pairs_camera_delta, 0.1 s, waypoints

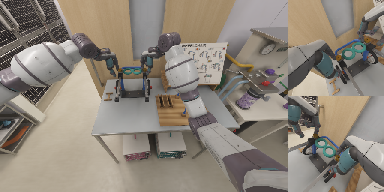R 8 -176 723, -19 72 67, -47 -67 58, 29, tips 21 24 153, 22 94 155, 9 54 93. L -188 -167 710, 20 66 72, -12 75 -65, 27, tips 21 -24 153, 22 -90 154, 8 -54 93. Head -3 47. Camera 1536, 0 -68 -73

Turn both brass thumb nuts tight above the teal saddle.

R: position x=+23 y=+2 z=+0 rotation rx=-0.3 ry=+0.0 rz=-0.1 grip=-1 thumb thumb_x=+0 thumb_y=+0 thumb_z=+0 index index_x=+0 index_y=-3 index_z=+0 middle middle_x=+0 middle_y=+0 middle_z=+0 | L: position x=+23 y=+0 z=+5 rotation rx=-0.5 ry=+0.4 rz=+0.1 grip=+1 thumb thumb_x=+0 thumb_y=+0 thumb_z=+0 index index_x=-1 index_y=-2 index_z=+1 middle middle_x=+0 middle_y=+0 middle_z=+0 | head pan=+0.5 tilt=-0.3
